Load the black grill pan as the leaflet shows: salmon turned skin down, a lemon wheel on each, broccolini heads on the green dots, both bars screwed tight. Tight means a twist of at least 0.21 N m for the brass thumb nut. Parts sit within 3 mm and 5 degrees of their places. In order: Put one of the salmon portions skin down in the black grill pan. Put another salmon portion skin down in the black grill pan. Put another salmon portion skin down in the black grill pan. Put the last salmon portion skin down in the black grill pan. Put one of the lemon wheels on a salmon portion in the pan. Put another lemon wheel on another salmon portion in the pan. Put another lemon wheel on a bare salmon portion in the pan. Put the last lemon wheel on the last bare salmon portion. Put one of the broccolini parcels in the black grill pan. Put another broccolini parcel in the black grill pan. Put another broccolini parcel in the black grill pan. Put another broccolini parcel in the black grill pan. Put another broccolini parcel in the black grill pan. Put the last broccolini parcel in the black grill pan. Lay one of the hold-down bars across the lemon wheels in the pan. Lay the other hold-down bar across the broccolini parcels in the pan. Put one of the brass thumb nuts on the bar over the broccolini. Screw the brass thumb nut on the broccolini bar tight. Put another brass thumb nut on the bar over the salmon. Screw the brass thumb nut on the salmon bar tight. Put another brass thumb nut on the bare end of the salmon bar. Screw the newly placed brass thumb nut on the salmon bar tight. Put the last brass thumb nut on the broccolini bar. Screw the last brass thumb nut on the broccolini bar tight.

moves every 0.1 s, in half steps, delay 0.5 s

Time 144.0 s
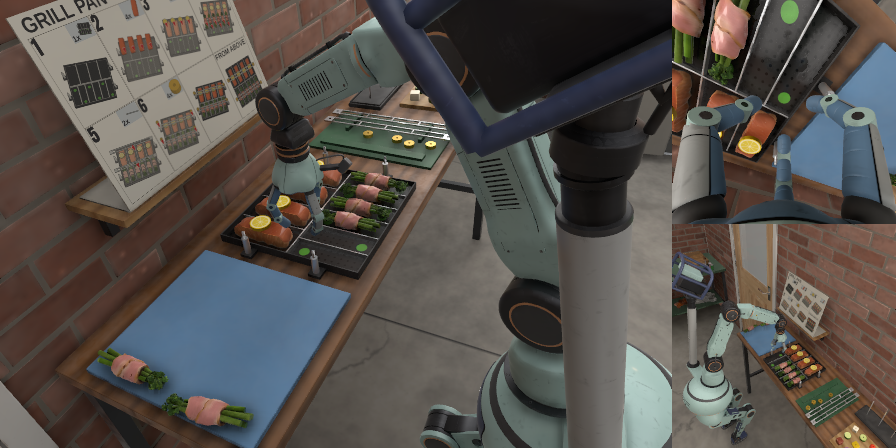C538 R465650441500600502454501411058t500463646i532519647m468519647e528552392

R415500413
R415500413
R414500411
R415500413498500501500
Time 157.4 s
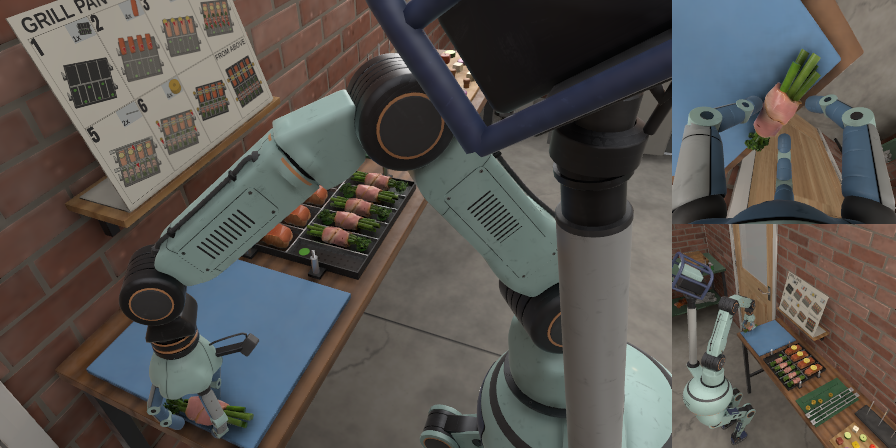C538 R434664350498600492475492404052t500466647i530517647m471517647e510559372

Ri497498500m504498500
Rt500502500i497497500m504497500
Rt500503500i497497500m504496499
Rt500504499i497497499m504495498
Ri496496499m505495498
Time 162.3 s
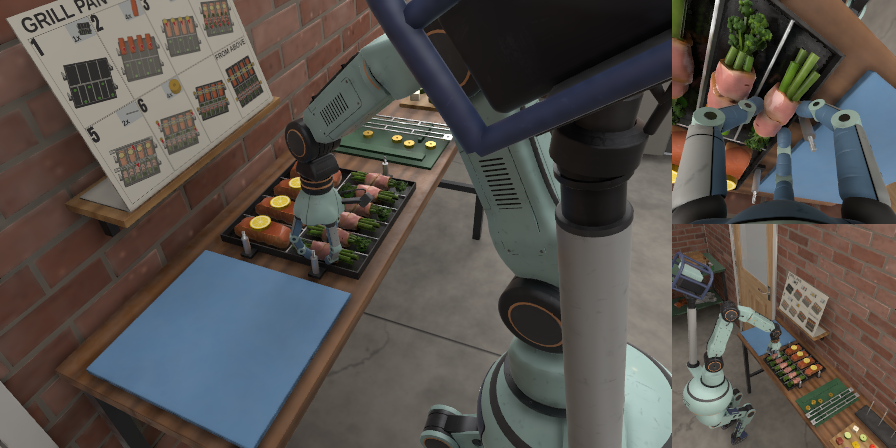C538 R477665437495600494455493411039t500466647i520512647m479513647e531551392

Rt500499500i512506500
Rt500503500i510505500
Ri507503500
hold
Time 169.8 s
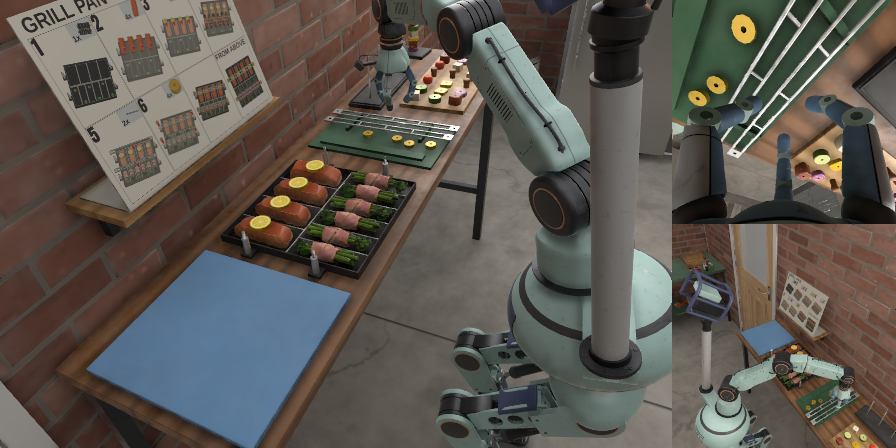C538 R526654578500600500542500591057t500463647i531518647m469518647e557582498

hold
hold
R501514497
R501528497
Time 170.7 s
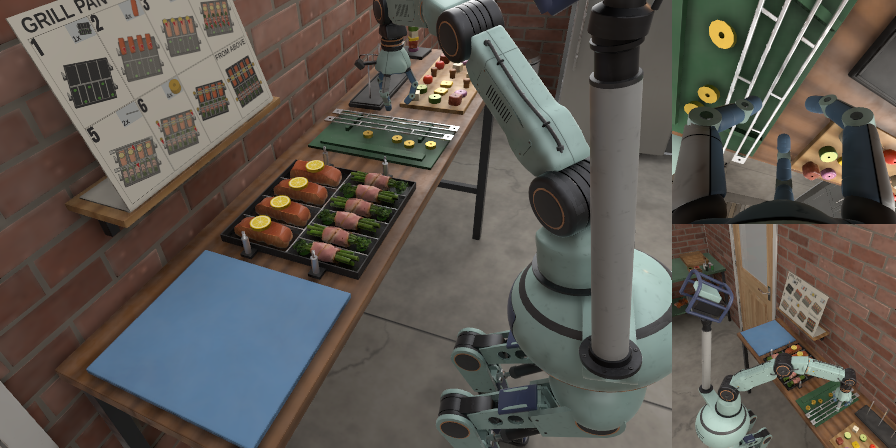C538 R526656579500600500548500588057t500463647i531518647m469518647e557583498

hold
hold
Rt500508500i492495500m508495500
Ri494497502m506497502
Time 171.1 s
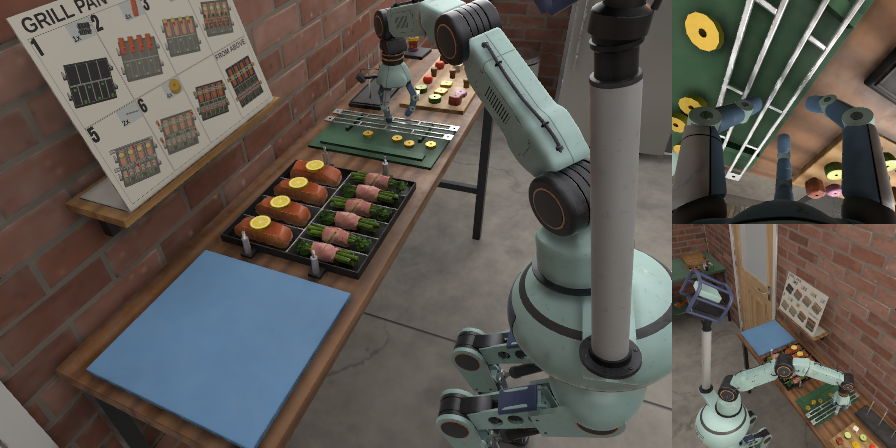C538 R526666579500600500548500588057t500463647i531518647m469518647e556584499

Ri494497502m506497502
Rt500505500i494497501m506497501
Rt500504500i492495500m508495500
Rt500505500i491495499m509495499
Rt500504499i491494498m509494498
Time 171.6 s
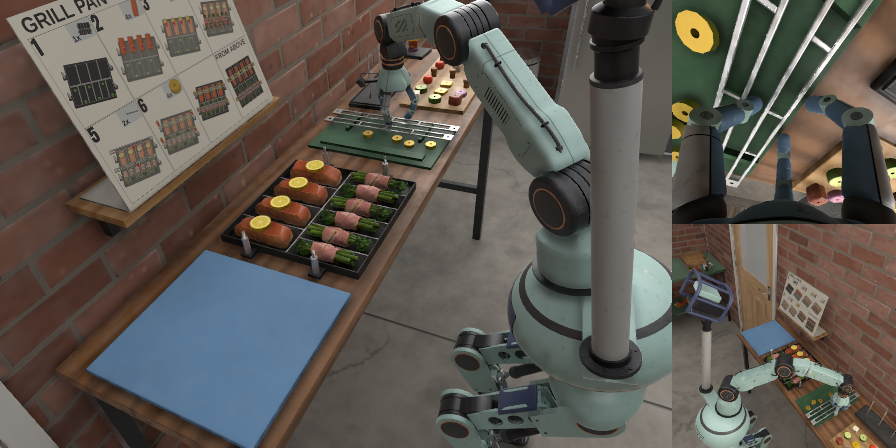C538 R526667579500600500548500588053t500465647i530517647m470517647e556585499

Rt500504498i492493497m508493497
Rt500504496i496494498m504494498
Rt500505496i499495499m501495499
R500500500t500507496i502496500m498496500
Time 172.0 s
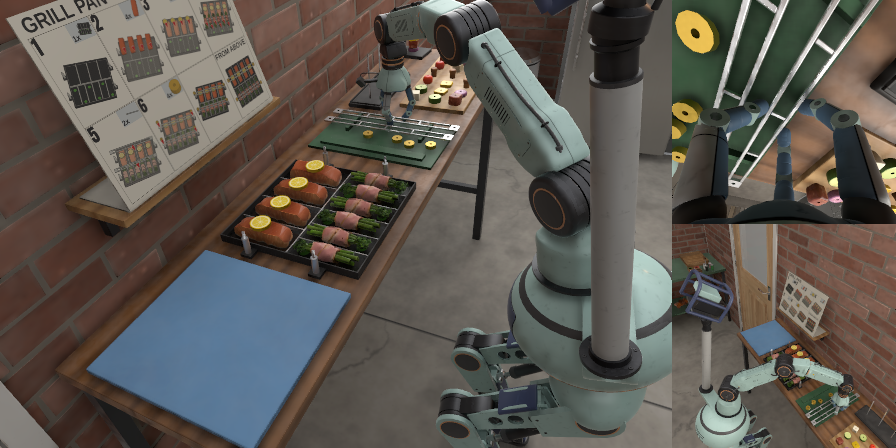C538 R526667579500600500548500588036t500472647i521513649m479513649e556585499

Rt500508497i503496500m497497500
R500498500
R500490500
R500478500
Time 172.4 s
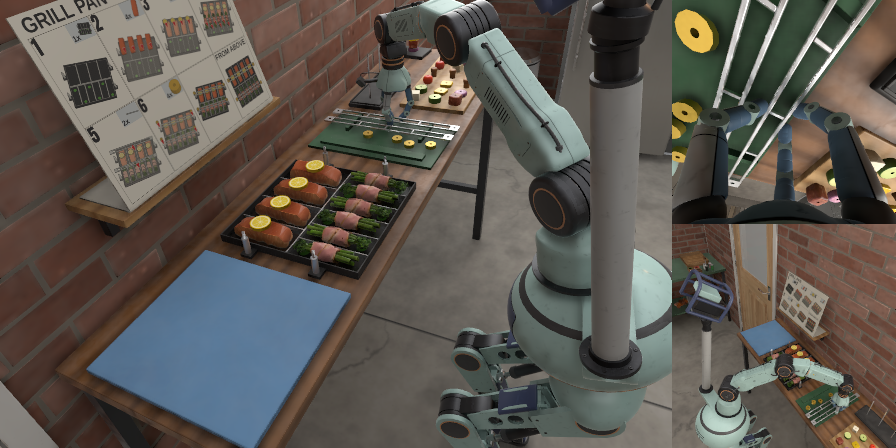C538 R526667579500600500548500588029t500470646i516510648m484510648e556585499

R497460495501496502500
R489448488501490504500
R479448473499484506500
R469460458500478507500
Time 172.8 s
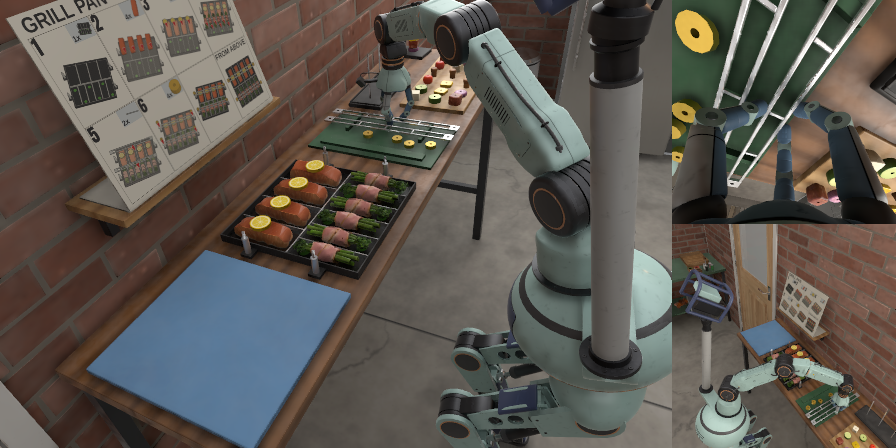C538 R526667579500600500548500588031t500471645i517511649m482511649e556584499

R456474438504470509500
R444482420507464510500
R436486408507458507500
R430486403509452506500
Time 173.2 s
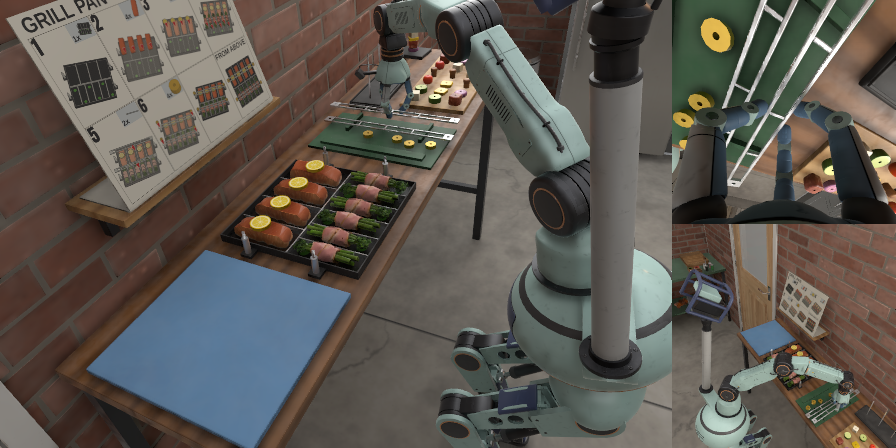C538 R525659578499600501545500589031t500471645i518511649m482511649e557581497

R429486401508450504500
R429484401508450502500
R429484401507450500500
R428486404507450500500
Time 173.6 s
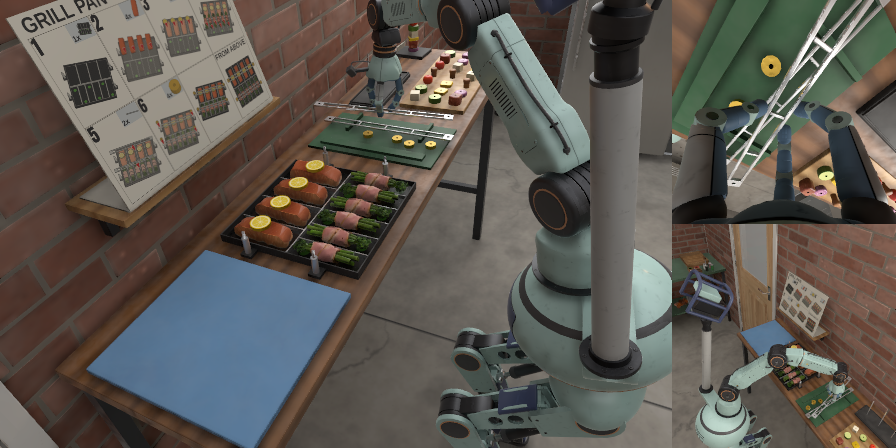C538 R516653565492600502525500597031t500471645i518511649m482511649e555571486

R425484403509450499500
R426484405509452499500
R425486403510452501500
R428488407510452501500
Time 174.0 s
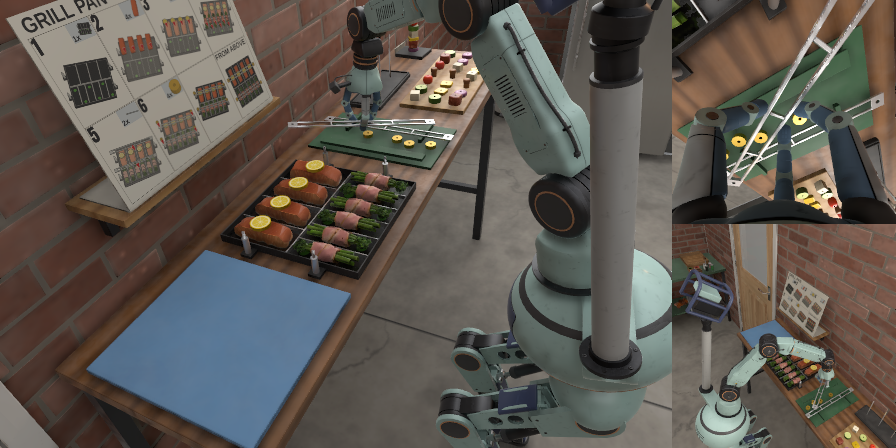C538 R500650544488599506489493599031t500471645i518511649m482511649e554562471

R425488406509452499500
R424492409509454499500
R431500419507458500500
R436508427506462498500
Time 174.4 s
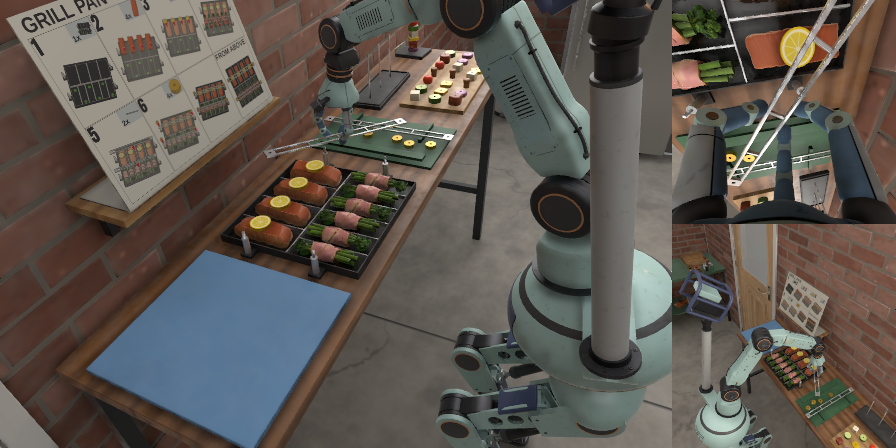C538 R482647520486599509450485585031t500471645i518510649m482511649e552557458

R449524445503474498500
R462534465499484498500
R476530482497490499500
R486522490
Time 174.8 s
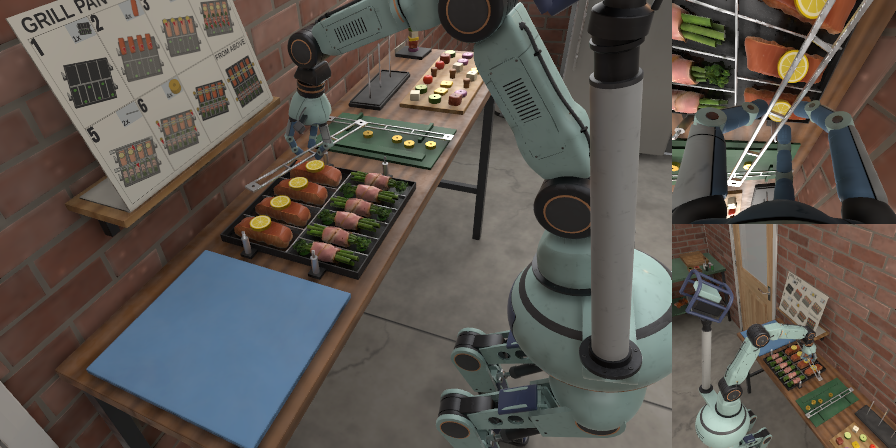C538 R466645501484598511423480561031t500471645i518510649m482511649e548557452

R495512496498498501500
R499504498
hold
hold
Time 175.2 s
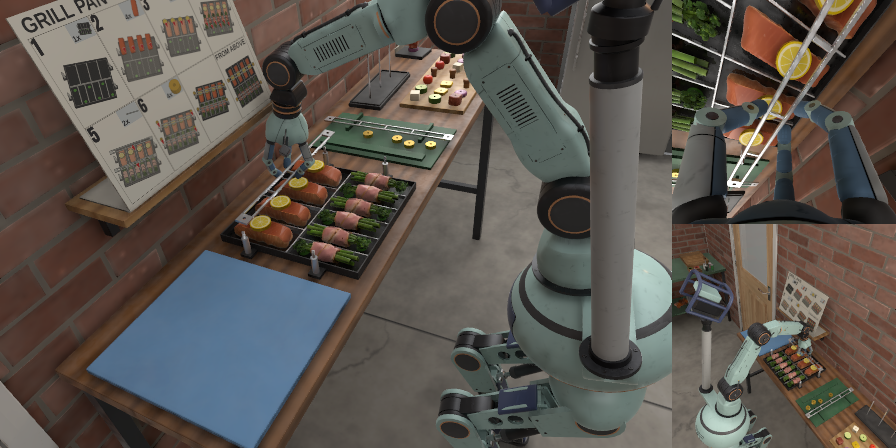C538 R457650491484598510414481547031t500471645i518510649m482511649e543560451

R501502502500502500500
R503504501500504500500
R503508501
R500508500498502501500
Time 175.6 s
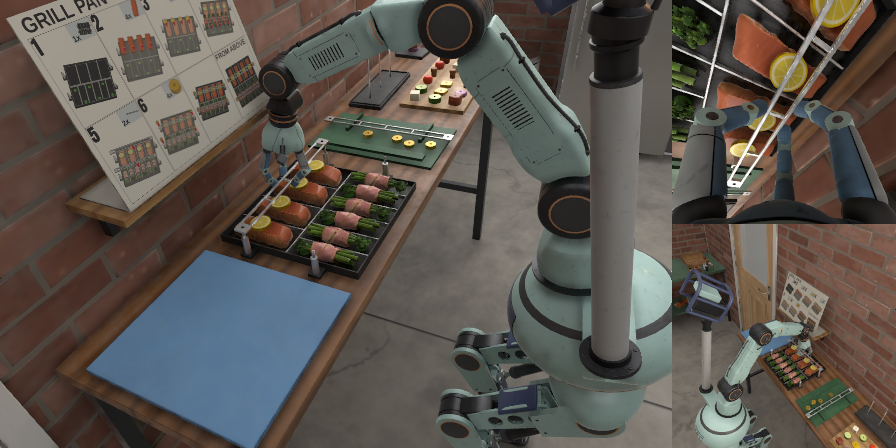C538 R455653489483598509412481544032t500471645i518510649m482511649e541562452

R500508500
R500508500
R500508500
R500508500
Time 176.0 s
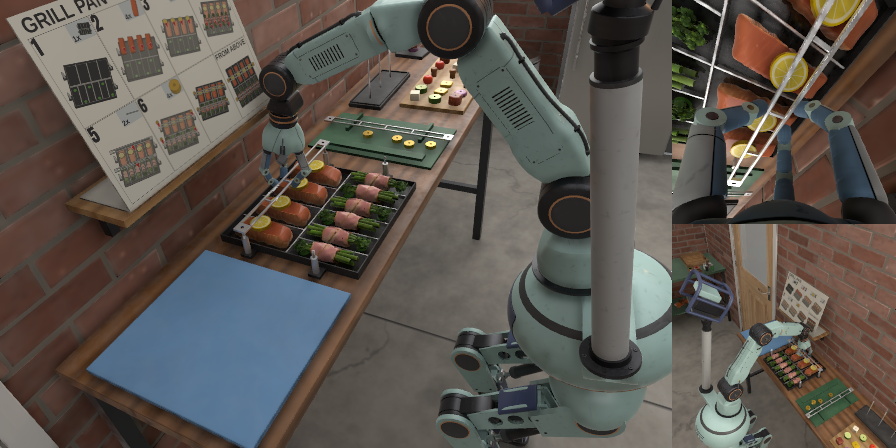C538 R455654489483598509413481546032t500471645i518510649m482511649e541562452

hold
hold
hold
R500502500
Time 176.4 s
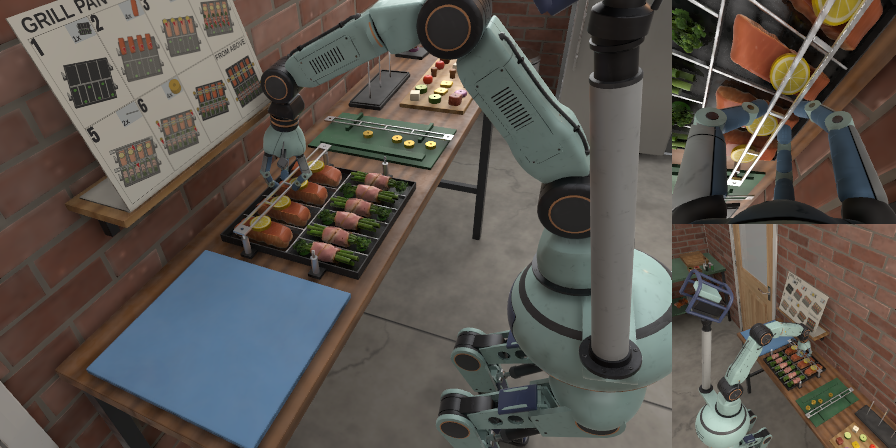C538 R455656489483598508414481547032t500471645i518510649m482511649e540562452

R500508500
R500510500
R500508500
R502504499
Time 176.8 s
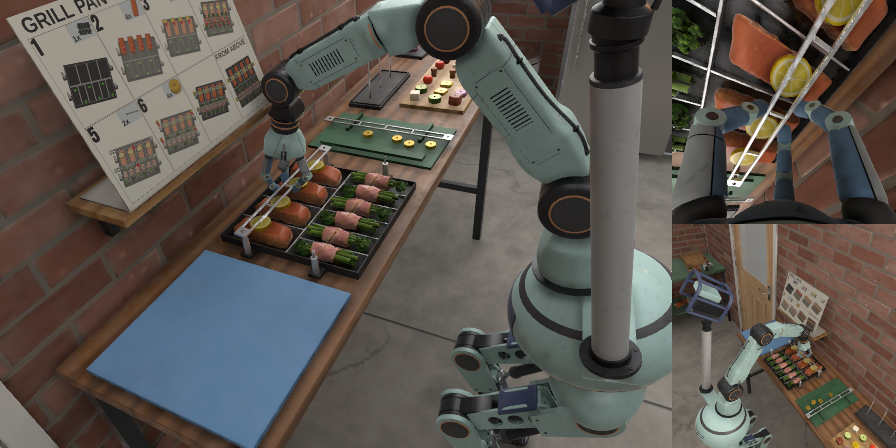C538 R455657489483598508414481547032t500471645i518510649m482511649e540562452

hold
hold
hold
Rt500491500i503502500m494502499
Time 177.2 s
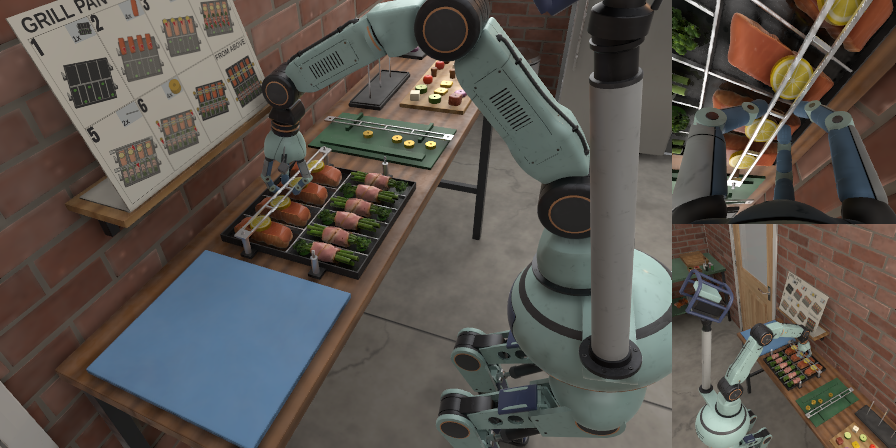C538 R455659489483598508414481547032t500471645i518510649m482511649e539563453

Rt500486500i505503500
Rt500486500i505503500m494502499
R500502500t500495500i502501499m498501498
Rt500502501i499500499m501500499
Rt500504501i499499499
